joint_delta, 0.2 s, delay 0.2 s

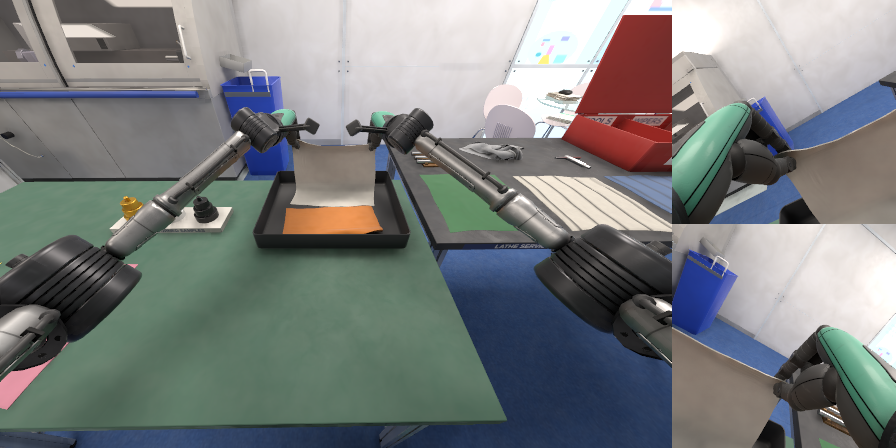R joints 84 23 -58 68 21 -45 51, 810 -98 153, 56 13 -82, 83 0 56, 0, tips 12 39 124, 17 50 125, 6 45 63, -10 43 56, -22 42 51. L joints 81 22 -51 69 19 -45 46, 810 108 158, 57 -14 -81, -82 0 -57, 0, tips 14 -39 125, 17 -51 126, 6 -45 63, -10 -43 56, -22 -42 51. Torso joints 167. Base. Head 0 28. Camera 190 0 397, 75 0 -66, 0 -100 0

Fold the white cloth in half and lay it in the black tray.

R489471497434479551501500t505519493i503483493m500500501r500500500l500500500 L491473497435480552501500t503479492i504520491m500500500r500500500l501501500
